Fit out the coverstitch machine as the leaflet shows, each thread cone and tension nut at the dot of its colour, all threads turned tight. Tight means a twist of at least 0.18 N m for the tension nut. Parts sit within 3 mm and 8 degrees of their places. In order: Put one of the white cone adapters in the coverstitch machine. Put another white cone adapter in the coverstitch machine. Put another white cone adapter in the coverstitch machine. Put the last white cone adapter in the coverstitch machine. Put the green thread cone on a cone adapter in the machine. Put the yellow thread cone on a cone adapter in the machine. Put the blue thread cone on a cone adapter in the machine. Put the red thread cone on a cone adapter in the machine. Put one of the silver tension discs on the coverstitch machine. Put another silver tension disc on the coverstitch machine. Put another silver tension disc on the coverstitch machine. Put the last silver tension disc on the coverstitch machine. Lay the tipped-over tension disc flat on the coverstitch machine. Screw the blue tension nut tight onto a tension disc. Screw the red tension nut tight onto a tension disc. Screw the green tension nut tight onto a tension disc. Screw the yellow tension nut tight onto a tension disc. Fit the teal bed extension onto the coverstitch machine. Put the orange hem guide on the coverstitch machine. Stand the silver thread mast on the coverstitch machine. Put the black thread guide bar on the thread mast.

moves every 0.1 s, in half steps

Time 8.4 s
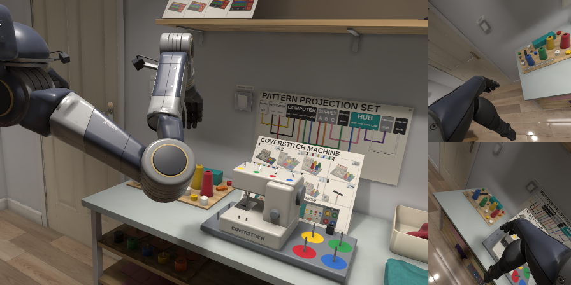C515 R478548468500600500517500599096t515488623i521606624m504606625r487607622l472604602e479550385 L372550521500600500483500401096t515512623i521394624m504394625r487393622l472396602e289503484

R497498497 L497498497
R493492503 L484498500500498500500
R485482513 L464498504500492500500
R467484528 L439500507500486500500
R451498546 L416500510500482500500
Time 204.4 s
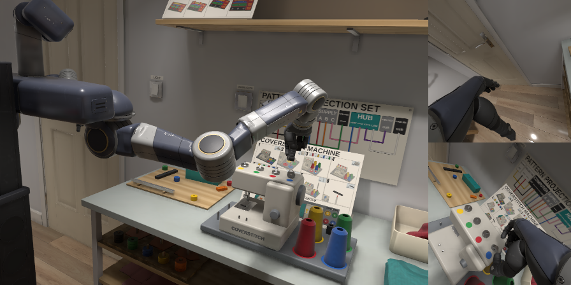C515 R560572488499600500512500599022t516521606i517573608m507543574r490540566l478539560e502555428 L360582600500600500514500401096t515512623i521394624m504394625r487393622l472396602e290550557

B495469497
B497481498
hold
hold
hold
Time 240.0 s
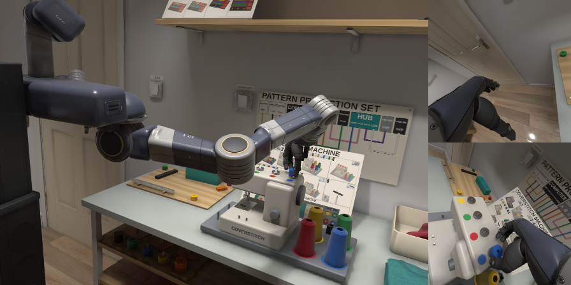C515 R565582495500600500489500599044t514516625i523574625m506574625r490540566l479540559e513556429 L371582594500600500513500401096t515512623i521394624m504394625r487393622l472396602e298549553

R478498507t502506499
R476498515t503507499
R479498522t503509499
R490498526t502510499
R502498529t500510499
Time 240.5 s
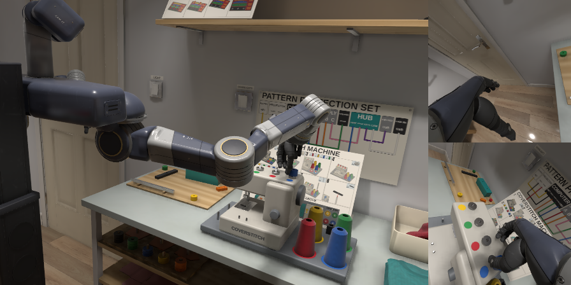C515 R562582500500600500489500599040t519520624i523574625m506574625r490540566l479540559e512557428 L370582594500600500513500401096t515512623i521394624m504394625r487393622l472396602e298549553

R513498523t498508499
R522498513t496504499
R529498500t494499500
R529500490t493496500
R523502479t493493501
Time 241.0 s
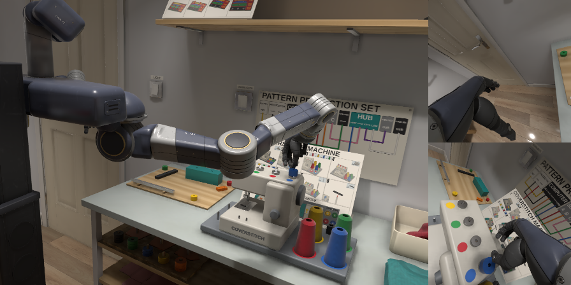C515 R567582503500600501489499599030t516530622i523574625m506574625r490540566l479540559e515555435 L370582594500600500513500401096t515512623i521394624m504394625r487393622l472396602e298549553

R515502470t495490501
R503502466t497487502
R493502466t500485502
R482500471t503486502e490502469
R473498482t506490502
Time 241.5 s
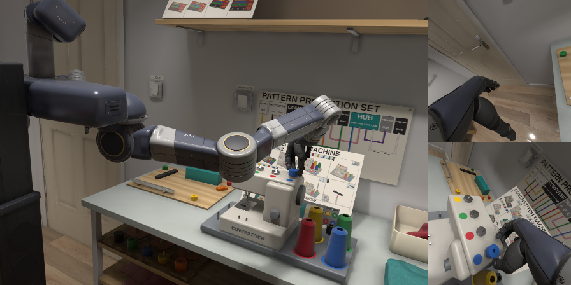C515 R567583496500600500489500599044t510515624i523574625m506574625r490540566l479540559e513555431 L371582594500600500513500401096t515512623i521394624m504394625r487393622l472396602e298549553

R471498494t508495501
R472498504t505500500
R479500512t502505500
R484500517t500506499
R493498523500500500500t499507499
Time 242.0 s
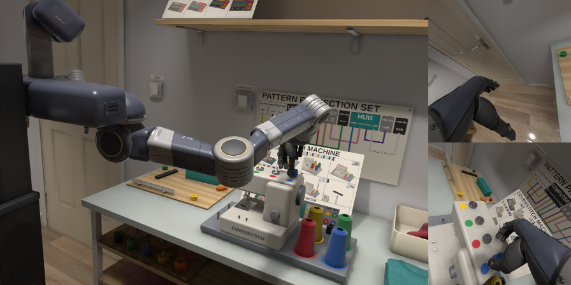C515 R562583498500600500489500599046t516513625i523574625m506574625r490540566l479540559e512557427 L371582594500600500513500401096t515512623i521394624m504394625r487393622l472396602e298549553

R502498527t499508499
R513498523t497510499
R523498517t494511499
R529498506t490509499
R532500495
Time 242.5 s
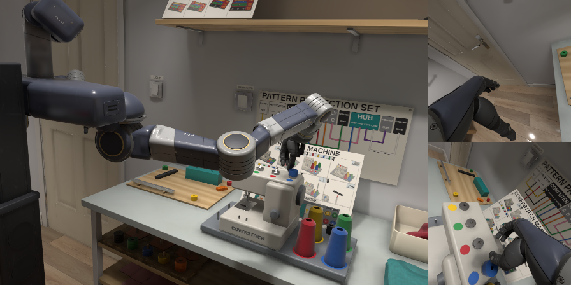C515 R566582503500600500489500599032t518527623i523574625m506574625r490540566l479540559e514556434 L370582594500600500513500401096t515512623i521394624m504394625r487393622l472396602e298549553

R527502479t489498500
R517502469t492494501
R503500466t495491501
R493500468t500490502
R492498480t503490501
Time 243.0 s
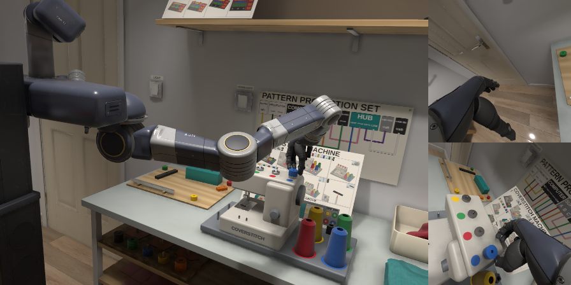C515 R569583497500600500489500599038t507522624i523574625m506574625r490540566l479540559e514555433 L371582594500600500513500401096t515512623i521394624m504394625r487393622l472396602e298549553

Rt506492501
R496498499t506495501
Rt506498501
Rt505500501
R493498496t505502500e498492491
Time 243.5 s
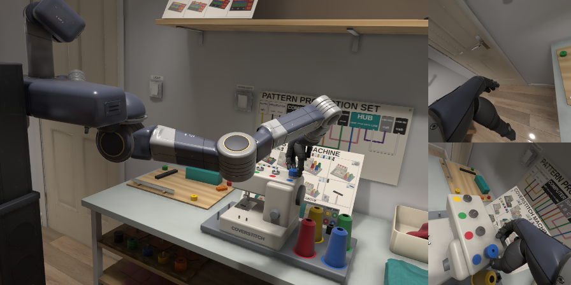C515 R568583497500600500489500599045t513515625i523574625m506574625r490540566l479540559e514556432 L371582594500600500513500401096t515512623i521394624m504394625r487393622l472396602e298549553

R487498493t504503500e497494487
R485496495t504504500e496504489
R484498497t504505500
R486498497
R485498501t503506499
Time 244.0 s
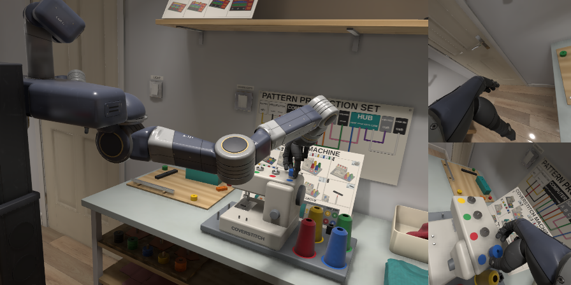C515 R566583495500600500489500599044t515516625i523574625m506574625r490540566l479540559e513556429 L371582594500600500513500401096t515512623i521394624m504394625r487393622l472396602e298549553

R485498503t503506499
R485496503t503507499
R487496505t501507499
R488498508t500507499
R490498510
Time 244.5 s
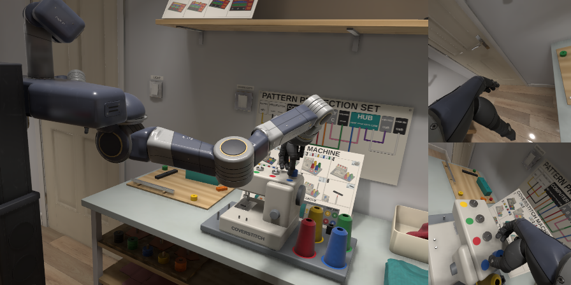C515 R563583496500600500489500599041t518518624i523574625m506574625r490540566l479540559e512557427 L371582594500600500513500401096t515512623i521394624m504394625r487393622l472396602e298549553

R492498508t498506499
R492500510t498506499
R494500511t497506499
R499498512
R502498511t496503500
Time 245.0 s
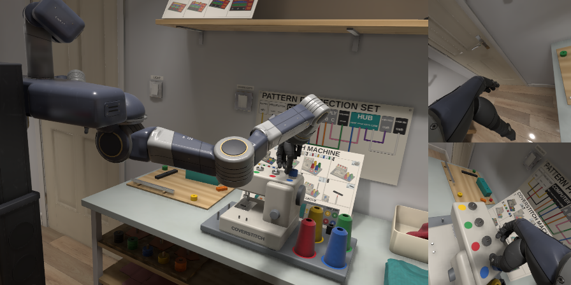C515 R561583499500600500489500599038t518522624i523574625m506574625r490540566l479540559e512557428 L370582594500600500513500401096t515512623i521394624m504394625r487393622l472396602e298549553

R502498509
R504498511t495502500
R506498511t494503500
R510500510
R513500507t492503499
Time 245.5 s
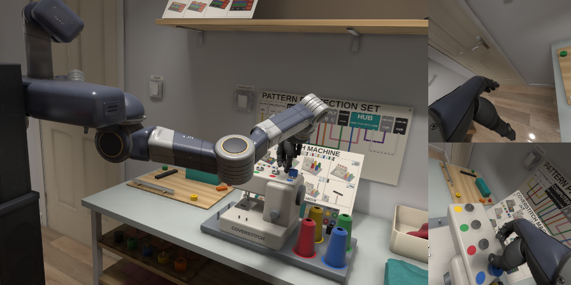C515 R562582502500600500489500599037t520522625i523574625m506574625r490540566l479540559e513557431 L370582594500600500513500401096t515512623i521394624m504394625r487393622l472396602e298549553

R516500503t491502499
R514502501t491498499
R515502497t492495500
R514500493t495493500
R512500490t496491501
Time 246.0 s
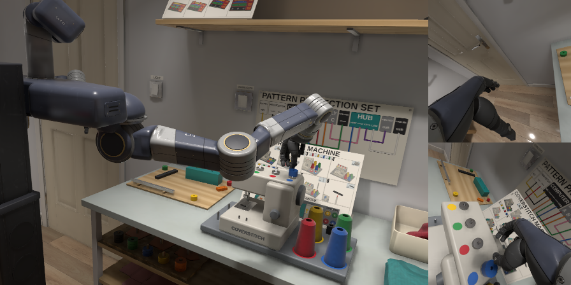C515 R565582504500600500489500599033t511527623i523574625m506574625r490540566l479540559e514556434 L370582594500600500513500401096t515512623i521394624m504394625r487393622l472396602e298549553

R513500488t498489501
R513500488t500488501
R511502486t501487501
R508502483t502487501
R504500482t504488502
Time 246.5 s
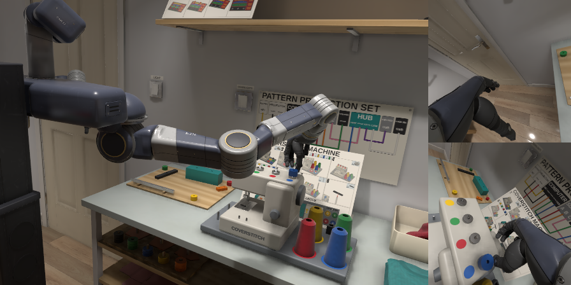C515 R569582502500600500489500599037t509523623i523574625m506574625r490540566l479540559e515555436 L371582594500600500513500401096t515512623i521394624m504394625r487393622l472396602e298549553

R502500480t506487502
R502500480t507488502
R502500484t508490501
Rt508489501
Rt509493500
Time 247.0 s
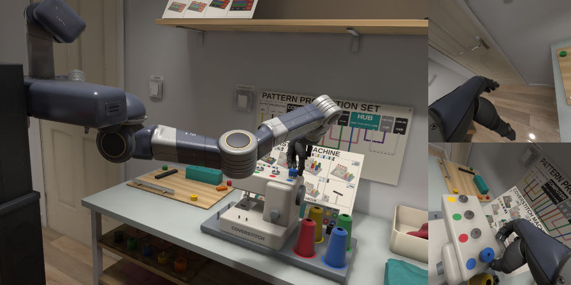C515 R570583499500600500489500599048t514511625i523574625m506574625r490540566l479540559e515555435 L371582594500600500513500401096t515512623i521394624m504394625r487393622l472396602e298549553

Rt507498500
Rt506501500
Rt506503500
Rt505505500
Rt505507500
R495498495t505508500
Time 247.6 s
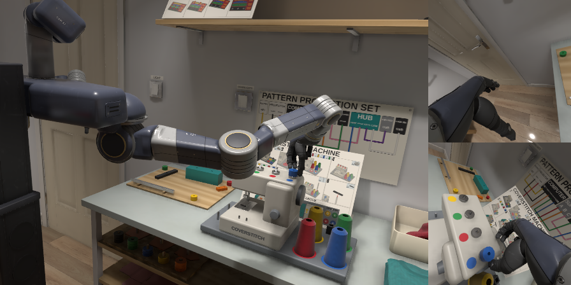C515 R570583499500600500489500599048t515512625i523574625m506574625r490540566l479540559e515555435 L371582594500600500513500401096t515512623i521394624m504394625r487393622l472396602e298549553

R498498483t505509499e500496492
R499496469t503506499i500496500m500496500e495496485
R483496466t500511499i500488500m500489500e489504467
R468496470t498499500m500489500
R476498480t498499500i500491500
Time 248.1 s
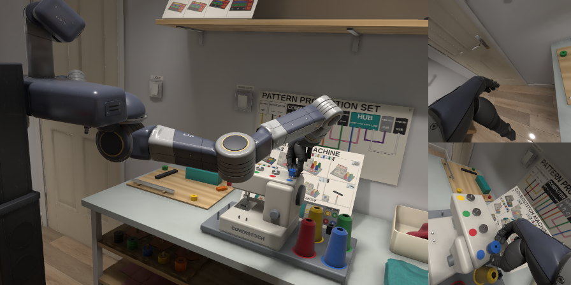C515 R568583494500600500489500599031t517522624i524567626m506567625r490540566l479540559e512556428 L371582594500600500513500401096t515512623i521394624m504394625r487393622l472396602e298549553

Rt499507499i500498499m500499499r500500499
Rt501519496i499494497m500494497r500500497l500500498
Rt502528492i498490496m500490495
Rt502524492i498489496m500489495r500500497l500500497
R497496497500508500500t502524492i498487496m500487495r500500497
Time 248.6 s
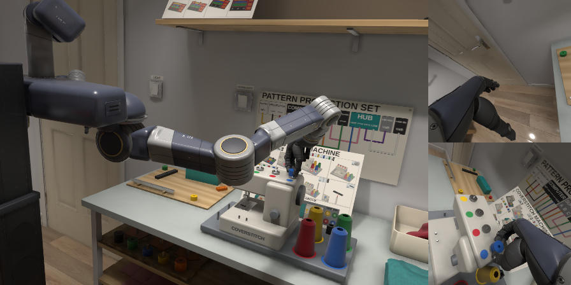C515 R566583492500600500489500599021t515529623i524564625m506564625r490540563l479540557e512556427 L371582594500600500513500401096t515512623i521394624m504394625r487393622l472396602e298549553

R498496498500544500500r500500497l501501498
R498498498498582500500r500500497l501501498e469508436
R499498496500596500500t504523492r500500497l500501498
R499498496500596498500e472478449
R501498496500596498500t508523492m499485493r500501497l500500498
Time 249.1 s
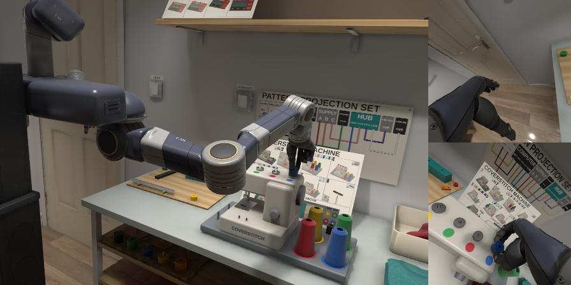C515 R566583493500600500554500584021t510529623i524562625m507566625r490540559l479541554e506555414 L370582594500600500513500401096t515512623i521394624m504394625r487393622l472396602e298549553

R501498494500596500500e500494498
R502498492500572500500t512523492m498483493l500501498e509516514 Le502498500
R502498492500534498500e506510511
Rt514523493i498491497r499501499 Le502506502
hold
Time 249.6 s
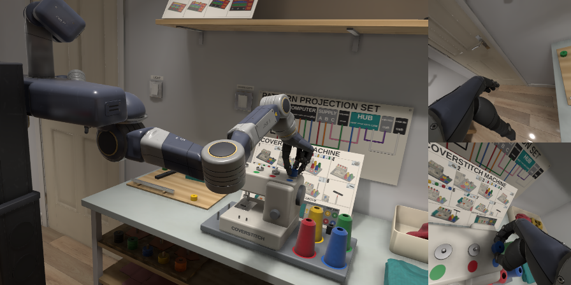C515 R566583493500600501587499549019t509529623i524561624m507566625r490541557l478542552e506556414 L370582594500600500513500401096t515512623i521394624m504394625r487393622l472396602e298549553

Rt514522493m499484493l500500499
R502496492t507511497i498495498m499492497
Rt499499500i499500500m500499500r501499500l500500501
R502494492t499498500i500501500m500501500l500500501
Rt500497500i500502500m500503500
Rt500496500i500503500m500504500
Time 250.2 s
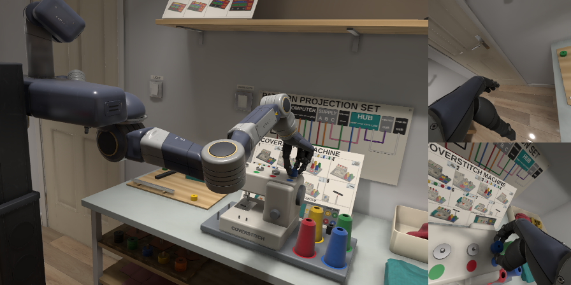C515 R566582492500600500588500548024t508527623i526564625m507568626r491541557l478542552e506556414 L371582594500600500513500401096t515512623i521394624m504394625r487393622l472396602e298550553

Rt502492501i500509500m500507500r500499502l501499502
Rt504493501i499510500m500505500r499501505
Rt505495501i498509500r500500505l501498505
Rt504498501i498503500r500500503
Rt503499500i499500500r500500502l500500503
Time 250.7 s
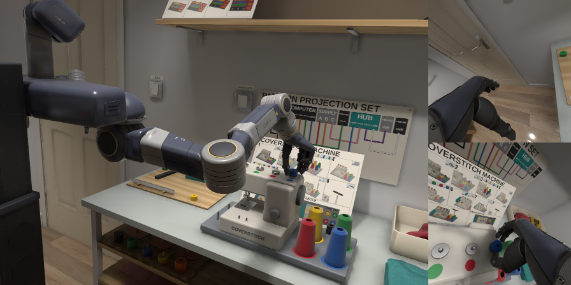C515 R566582492500600500588500547041t513519624i524576625m507574626r490540562l479540556e506556414 L371582594500600500513500401096t515512623i521394624m504394625r487393622l472396602e298550553

R498496502t502500500r500500502l500500502
R496486507l500500502
R494478517r500500502
R491482531r500500502
R485492550r500500502
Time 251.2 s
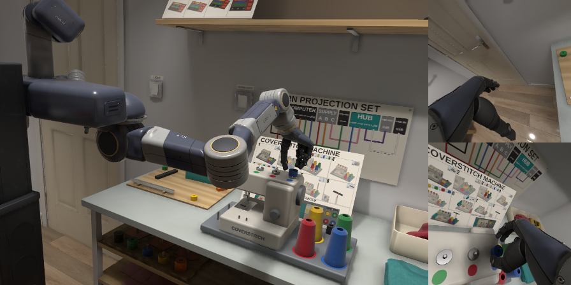C515 R565579496500600500588500548040t515519624i524575625m507574626r490540564l478540559e508553418 L371582594500600500513500401096t515512623i521394624m504394625r487393622l472396602e298550553

R480498573l501499501
R474502590e527480563
R468506599
R466506599
R468508597
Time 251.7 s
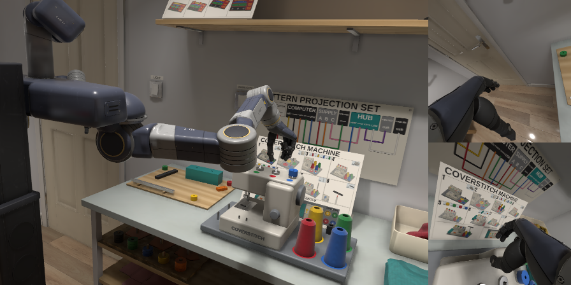C515 R558580521500600500588500548040t515519624i524575625m507574626r490540566l479539560e514550435 L371582594500600500513500401096t515512623i521394624m504394625r487393622l472396602e298550553

R470508590500500500500
R476506571e508490565
R483502548
R489500520
hold
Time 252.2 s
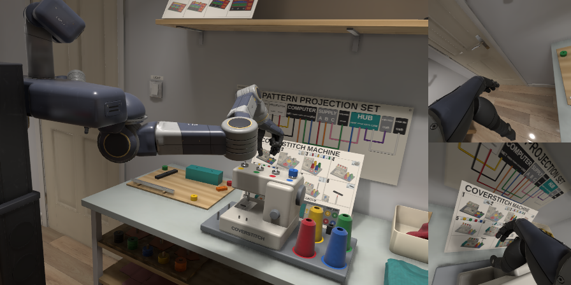C515 R553582538500600500588500547040t515519624i524575625m507574626r490540566l479539560e516549449 L370582594500600500513500401096t515512623i521394624m504394625r487393622l472396602e298550553

hold
hold
hold
R498498500
B500500504
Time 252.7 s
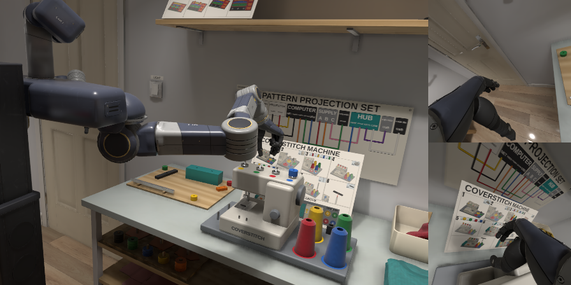C515 R553582538500600500588500548040t515519624i524575625m507574626r490540566l479539560e516549449 L370582594500600500513500401096t515512623i521394624m504394625r487393622l472396602e298550553

B500499512
B500498517
B500498512
hold
hold
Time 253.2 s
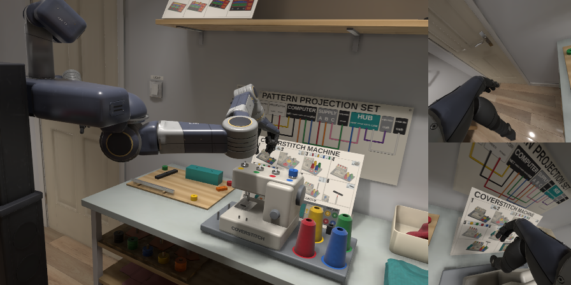C515 R550582544500600500586500551040t515519624i524575625m507574626r490540566l479539560e517549454 L366582593500600500517500401096t515512623i521394624m504394625r487393622l472396602e295550549

hold
hold
hold
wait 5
R488494516
R477490538m500499499
